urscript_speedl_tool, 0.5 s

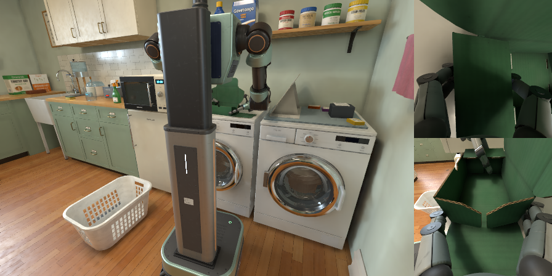R 201 313 1416, -77 41 50, 53 -3 85, 126, tips 0 -74 146, 12 77 144, -12 76 145. L 53 316 1542, 47 85 26, 75 -22 -63, 59, tips 0 38 142, 12 -39 146, -12 -38 145. Base. Camera 1195, -1 35 94, 100 3 0

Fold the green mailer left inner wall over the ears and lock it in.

speedl(in_tool([0.001, -0.001, -0.001, 0.00, 0.00, 0.00]), a=5) # right
rq_move(16) # right
set_thumb([0.000, -0.006, -0.005]) # right
set_index([0.000, 0.005, -0.001]) # right
set_middle([0.000, 0.003, -0.003]) # right
speedl(in_tool([0.011, -0.017, 0.026, 0.31, 0.14, 0.03]), a=5) # left
rq_move(138) # left
set_thumb([0.000, 0.005, 0.001]) # left
set_index([0.000, -0.002, 0.001]) # left
set_middle([0.000, -0.001, -0.002]) # left
set_base([0.000, 0.000, 0.000])
